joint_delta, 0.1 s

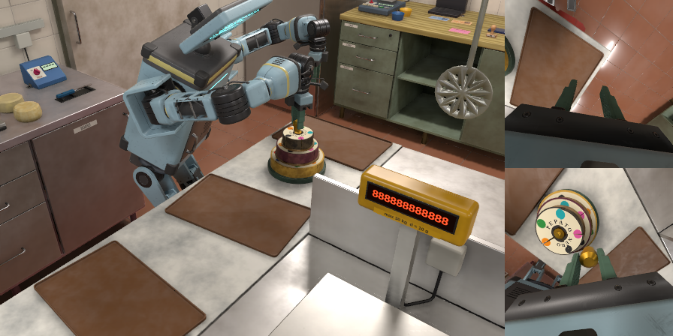R joints 131 23 -92 94 108 -94 -152, 476 -77 229, 0 0 -100, 68 -73 0, 31. L joints 120 71 -79 111 99 -106 41, 425 384 211, 0 0 -100, 1 100 0, 44. Torso joints 447. Base. Camera 847 -1522 1003, -29 79 -54, 94 34 -1

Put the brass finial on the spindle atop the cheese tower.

R480435510478487508484490 L500500500500500501500500 B500500500
